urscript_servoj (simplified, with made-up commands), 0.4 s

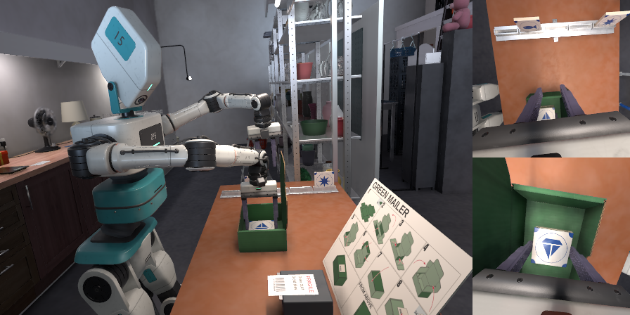R joints 89 0 -106 66 95 -75 -26, 501 30 40, 1 0 -100, -100 -2 -1, 94. L joints 112 31 -107 82 103 -92 -37, 533 210 226, 4 13 -99, 99 9 5, 47. Torso joints 365. Base. Camera 550 -1011 552, -11 97 -23, 99 10 -8
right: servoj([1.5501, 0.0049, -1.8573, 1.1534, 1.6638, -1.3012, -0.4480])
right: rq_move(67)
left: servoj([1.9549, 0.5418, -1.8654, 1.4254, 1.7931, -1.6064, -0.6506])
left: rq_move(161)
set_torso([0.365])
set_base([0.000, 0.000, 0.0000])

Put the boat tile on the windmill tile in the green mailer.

right: servoj([1.5457, 0.0034, -1.8565, 1.1461, 1.6681, -1.3029, -0.4539])
right: rq_move(87)
left: servoj([1.9305, 0.4349, -1.8873, 1.2214, 1.7620, -1.6140, -0.8217])
